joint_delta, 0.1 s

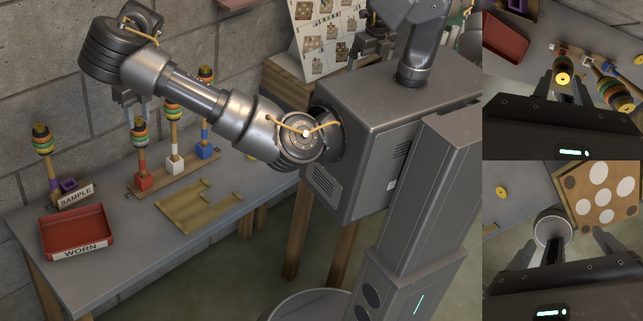R joints 143 26 -125 140 -50 25 -162, 358 -199 1046, 0 0 -100, 0 -100 0, 110. L joints 127 48 -134 102 -71 20 -25, 505 420 976, 0 0 -100, 30 -95 0, 39. Torso joints 692. Base. Camera -554 767 1850, 62 -39 -68, -49 -87 6

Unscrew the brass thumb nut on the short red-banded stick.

R500500500501500500500500 L510495482503514504200500 B500500500
